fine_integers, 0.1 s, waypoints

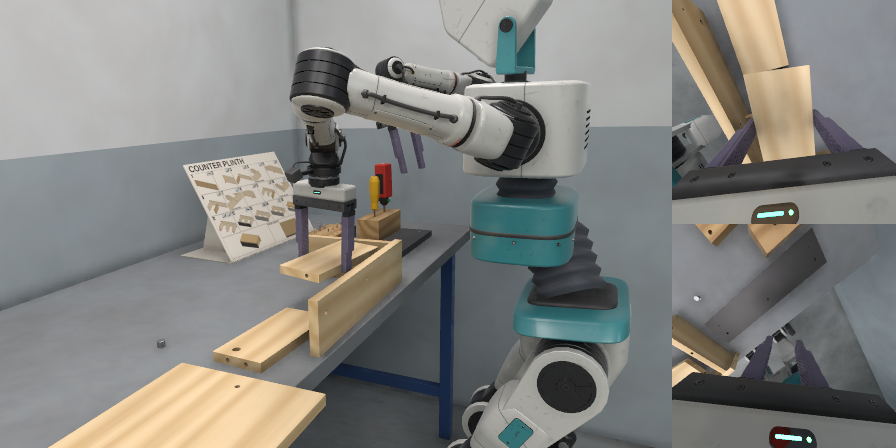R 367 -245 247, -22 -4 -97, -70 -68 19, 42. L 416 182 95, 4 -2 -100, 99 -14 5, 100. Base. Camera -112 1170 420, 44 -87 -21, -90 -44 -3
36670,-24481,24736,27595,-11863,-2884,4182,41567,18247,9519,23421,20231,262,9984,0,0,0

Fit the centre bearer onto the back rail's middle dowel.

36739,-23327,24775,26933,-12681,-3434,4182,41872,18949,12131,23857,19101,395,8981,-79,2,-1
